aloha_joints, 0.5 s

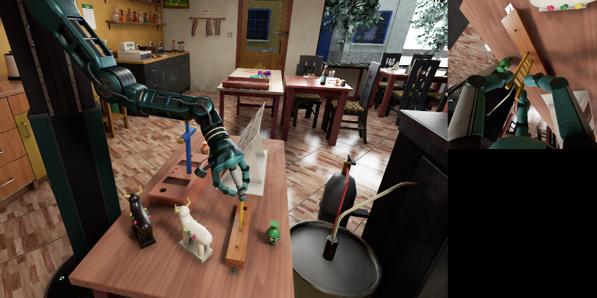R joints -46 30 56 -44 -51 -98, 524 371 154, 24 25 -94, -96 23 -18, 27, tips 0 -27 152, 10 6 147, -23 13 152. Torso joints 834. Base. Camera 980 38 558, -76 48 -44, 52 86 3
[-0.796, 0.525, 0.977, -0.763, -0.892, -1.712, 0.18, 0.000, -0.027, 0.152, 0.010, 0.006, 0.147, -0.023, 0.013, 0.152, 0.834, 0.000, 0.000, 0.000]

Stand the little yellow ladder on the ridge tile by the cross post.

[-0.945, 0.306, 1.505, -0.987, -1.085, -1.650, 0.09, 0.000, -0.016, 0.148, 0.010, 0.006, 0.147, -0.010, 0.005, 0.147, 0.834, 0.000, 0.000, 0.000]
